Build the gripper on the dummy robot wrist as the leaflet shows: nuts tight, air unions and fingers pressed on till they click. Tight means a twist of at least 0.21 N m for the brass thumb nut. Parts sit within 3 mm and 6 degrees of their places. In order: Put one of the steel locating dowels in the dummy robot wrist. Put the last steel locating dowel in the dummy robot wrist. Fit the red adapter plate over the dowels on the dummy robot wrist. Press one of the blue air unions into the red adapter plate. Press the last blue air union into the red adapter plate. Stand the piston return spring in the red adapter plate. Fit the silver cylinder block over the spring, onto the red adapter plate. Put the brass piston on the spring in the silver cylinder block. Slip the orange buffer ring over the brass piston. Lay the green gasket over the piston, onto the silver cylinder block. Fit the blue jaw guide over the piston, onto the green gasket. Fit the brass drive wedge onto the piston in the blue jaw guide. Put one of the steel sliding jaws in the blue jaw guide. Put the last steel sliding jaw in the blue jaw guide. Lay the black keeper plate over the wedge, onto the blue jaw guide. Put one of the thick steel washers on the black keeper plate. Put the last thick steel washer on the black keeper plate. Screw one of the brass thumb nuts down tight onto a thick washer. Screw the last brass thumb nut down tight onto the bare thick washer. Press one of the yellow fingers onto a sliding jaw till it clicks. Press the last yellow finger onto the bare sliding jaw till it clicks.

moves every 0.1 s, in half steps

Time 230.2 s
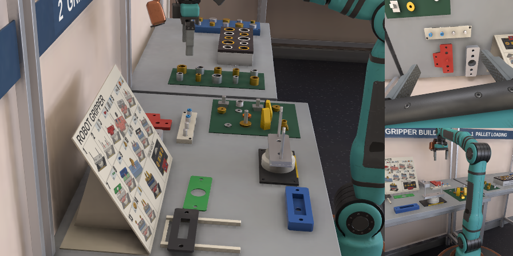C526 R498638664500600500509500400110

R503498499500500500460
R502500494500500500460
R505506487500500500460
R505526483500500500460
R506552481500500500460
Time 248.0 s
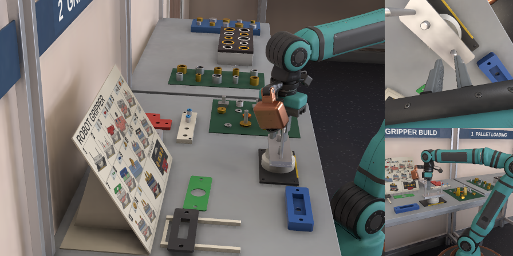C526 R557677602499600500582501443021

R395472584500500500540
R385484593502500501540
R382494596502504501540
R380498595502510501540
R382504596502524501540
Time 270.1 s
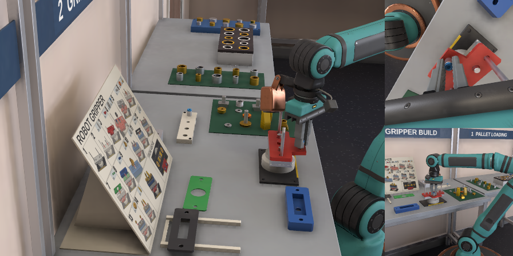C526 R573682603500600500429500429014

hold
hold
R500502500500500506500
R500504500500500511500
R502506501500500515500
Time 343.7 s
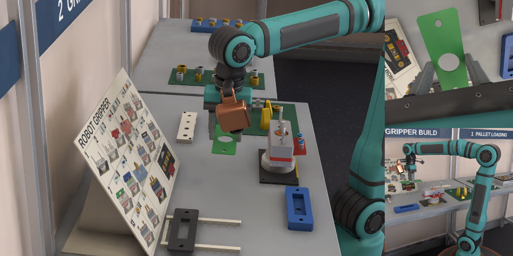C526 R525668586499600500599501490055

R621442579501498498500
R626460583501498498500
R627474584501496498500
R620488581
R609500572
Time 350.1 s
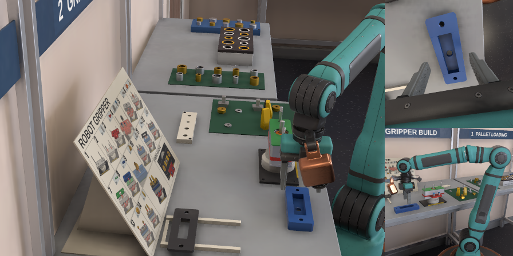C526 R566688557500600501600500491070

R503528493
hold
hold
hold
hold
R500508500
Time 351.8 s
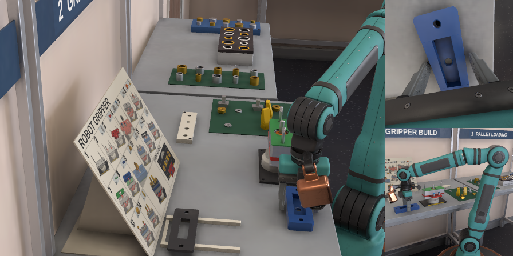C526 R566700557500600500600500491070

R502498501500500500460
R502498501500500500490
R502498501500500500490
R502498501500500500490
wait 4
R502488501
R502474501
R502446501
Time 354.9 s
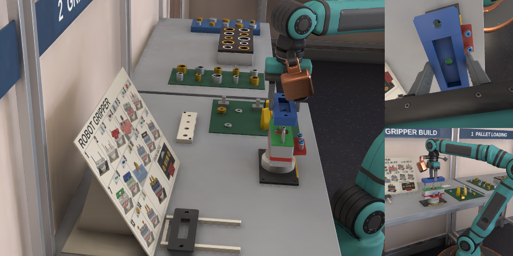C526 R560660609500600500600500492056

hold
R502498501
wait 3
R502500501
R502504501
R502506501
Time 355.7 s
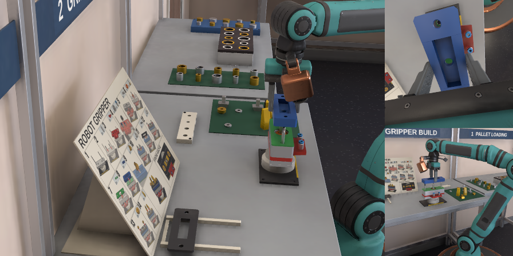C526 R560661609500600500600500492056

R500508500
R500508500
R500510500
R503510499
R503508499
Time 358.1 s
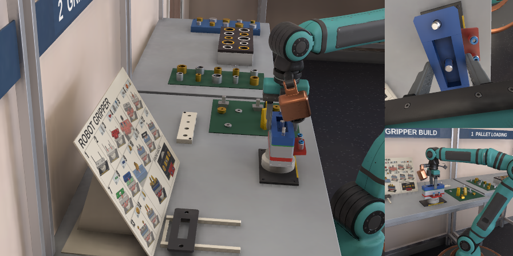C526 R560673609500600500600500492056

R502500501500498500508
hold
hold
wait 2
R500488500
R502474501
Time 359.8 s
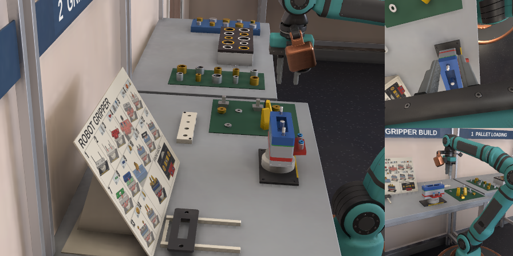C526 R566652639500600499600500493033

R523514616
R521528615
R522542613
R520564608
R518586597
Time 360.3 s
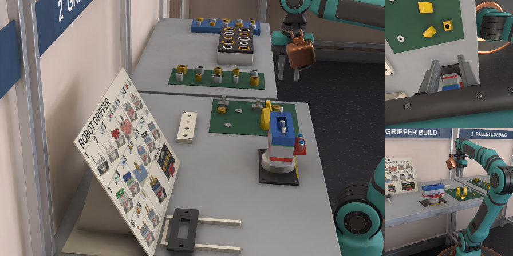C526 R571659661500600499600500493033

R513612573
R509630545
R506632522
R502624510
R500600504
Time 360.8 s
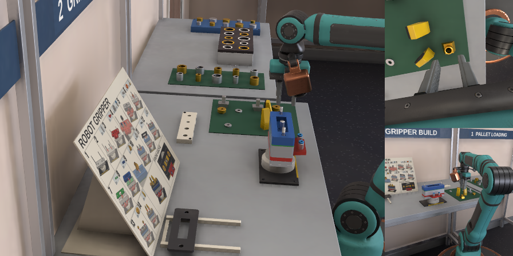C526 R572684669500600500600500493033

R499572502
R500542500
R502520501
hold
R502502501
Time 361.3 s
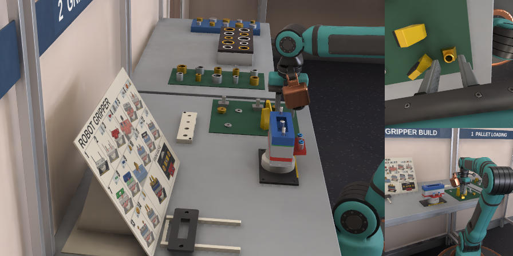C526 R572691669500600500600500493033

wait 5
R499500502
hold
hold
hold
R500510500
R501520498
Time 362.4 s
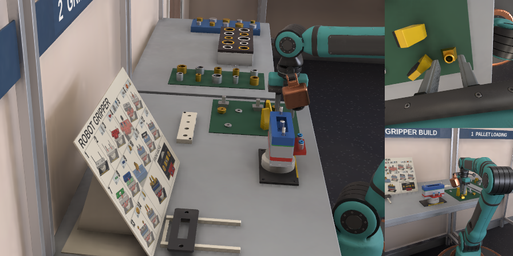C526 R572692669500600500600500493033

R501530498
R500532500
R500524500
hold
hold
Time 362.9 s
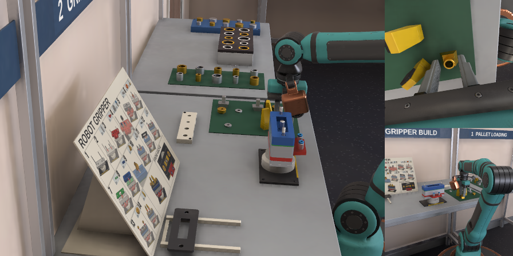C526 R572697669500600500600500493033

hold
R502498501500500500467
hold
hold
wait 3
R500488500500502500500
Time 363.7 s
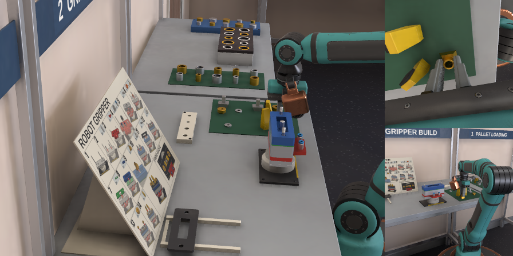C526 R572697669500600500600500493018

R500476500500504500500
R499456497500514500500
R500442496500526500500
R499426487500538500500
R496418479500544500500
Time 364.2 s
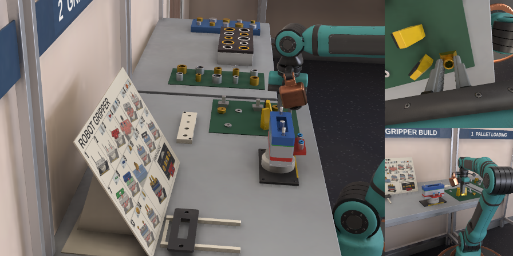C526 R572689668500600500598500481018

R494414467500548500500
R493416460500550500500
R492420451499550502500
R491424444499550502500
R490430437497550501500
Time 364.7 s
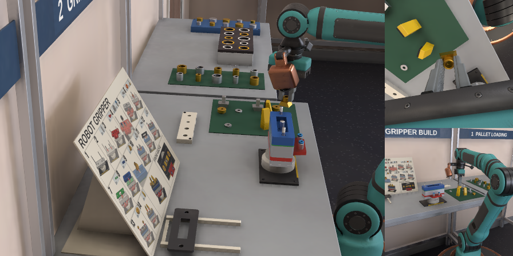C526 R570673660500600501586501449018

R487436432497550501500
R487442427497552501500
R487448423498552499500
R485454418498552499500
R484462413498550499500
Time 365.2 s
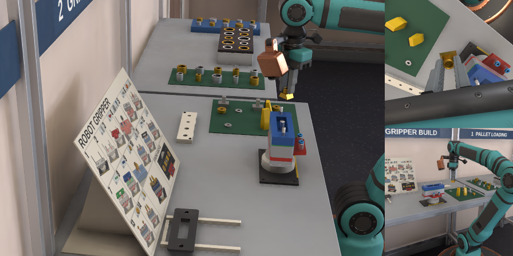C526 R567661645500600501563500422018

R483468411499550502500
R484474409499550502500
R482480408497550501500
R483488406498550499500
R483496406498550499500
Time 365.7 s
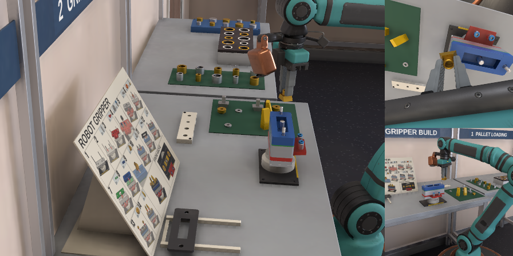C526 R564656628499600501533501406018

R483504406498550499500
R485514416497548501500
R487522427497542501500
R491526449497534501500
R494524467498524499500
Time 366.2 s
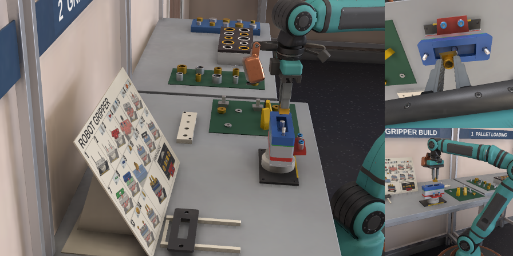C526 R561659612500600500502500400018

hold
hold
hold
hold
R502500501
R502502501
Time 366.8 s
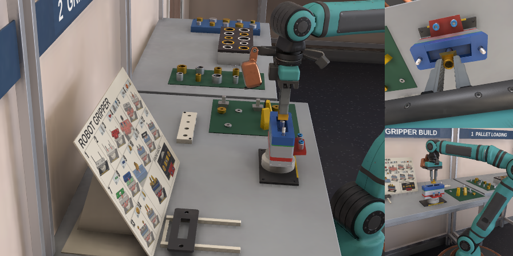C526 R560661610500600500496500400018

R502506501
R500508500
R500510500
R501512498
R503512499502500501500
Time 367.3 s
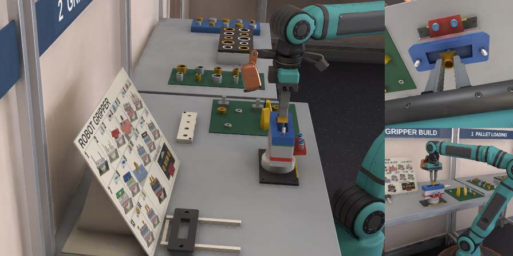C526 R560663610500600500496500400018

R503512499
R502512501
R502512501
R502512501
R502512501
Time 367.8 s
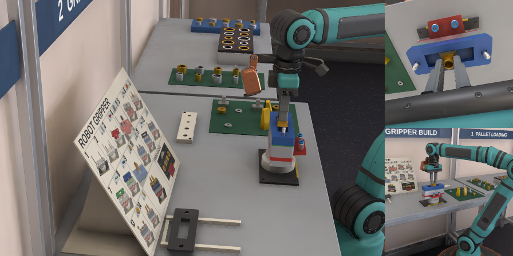C526 R560666610500600501496501400018

R502512501
R500512500
R500512500
R500510500
R502510501
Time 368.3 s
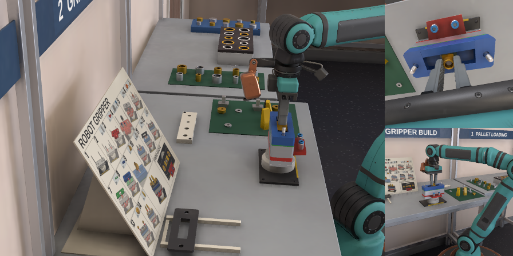C526 R560669610500600501496501400018

hold
hold
hold
R503502499500500500510
R503502499500500500509
hold
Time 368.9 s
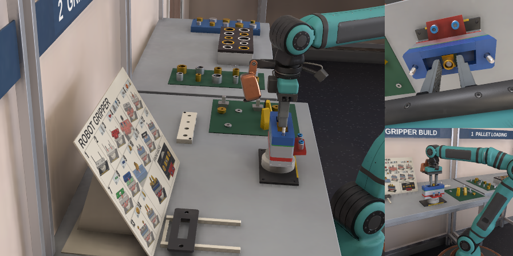C526 R560670610500600501496501400028

R500498500
hold
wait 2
R502488501
R502474501
R501450509
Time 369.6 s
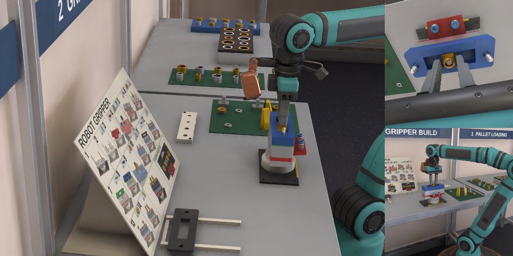C526 R560667610500600501496501400027

R500432522
R498434558
R496448592
R496468618
R496484628
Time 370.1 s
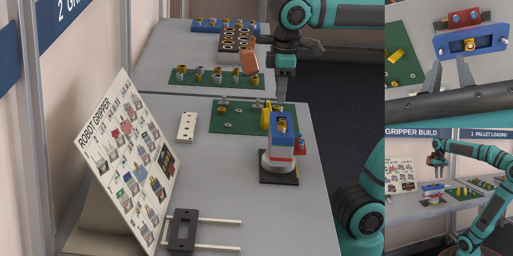C526 R559657624500600500496500400027

R495496630
R493502630
R493508630
R493512630
R494518632
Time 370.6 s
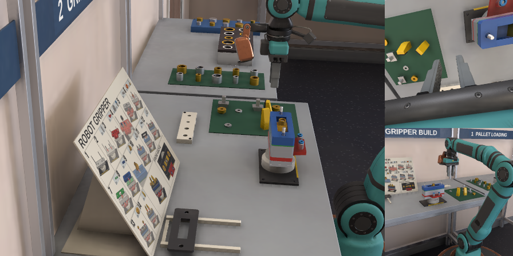C526 R558658650500600499496499400027

R493524636
R493530640
R493536640
R493544640
R495552637502502501500
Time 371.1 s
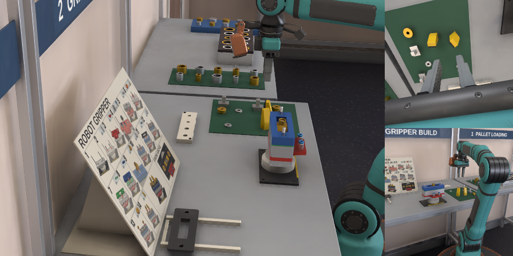C526 R557664676500600499496499400027

R494562634
R495574626
R496586613503500499500
R496592592
R498590566
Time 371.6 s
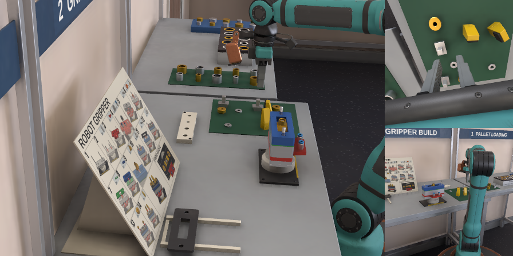C526 R556680699500600499495499400027

R501574539
R502552520
R503530508
hold
hold
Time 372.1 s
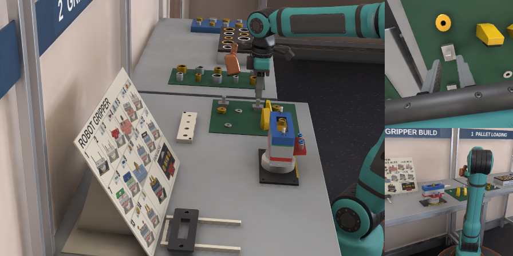C526 R556689703500600500496500400027

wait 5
R503498499
hold
hold
R503506499
R503514499
R503526499
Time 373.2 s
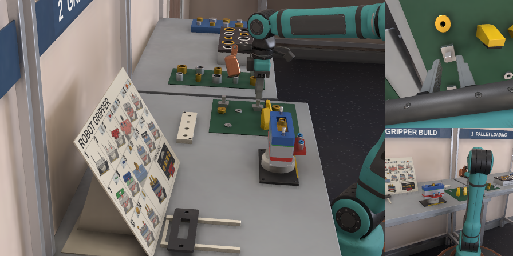C526 R556690703500600500496500400027

R502534501
R502534501
R502530501
R503518499
hold
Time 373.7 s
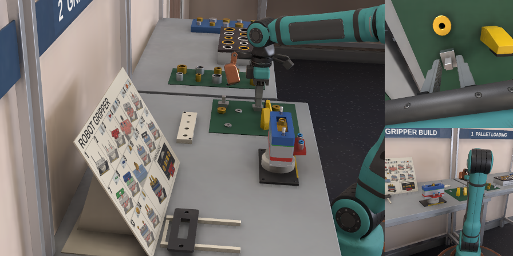C526 R556696703500600500496500400027

hold
hold
R500498500500500500473
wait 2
R503498499
hold
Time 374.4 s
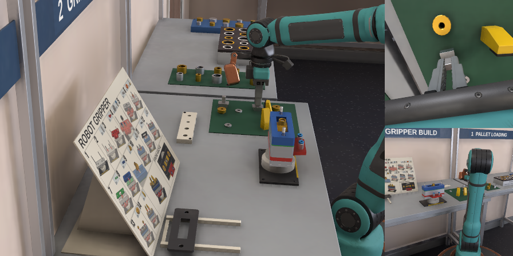C526 R556696703500600500496500400011

hold
R503486499
R501472498500496500500
R500446494500484500500
R502426486500474500500
R504408469500462500500
